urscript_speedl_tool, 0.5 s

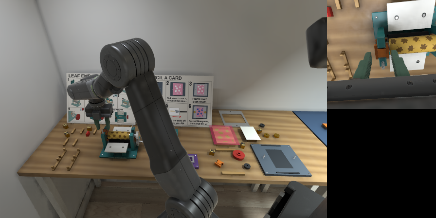R -287 557 676, 0 100 0, 100 0 -3, 37. Base. Camera 693, 0 56 83, 100 0 0

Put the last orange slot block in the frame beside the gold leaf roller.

speedl(in_tool([-0.028, 0.159, -0.078, 0.00, 0.00, -0.30]), a=5)
rq_move(169)
set_base([0.000, 0.000, 0.000])
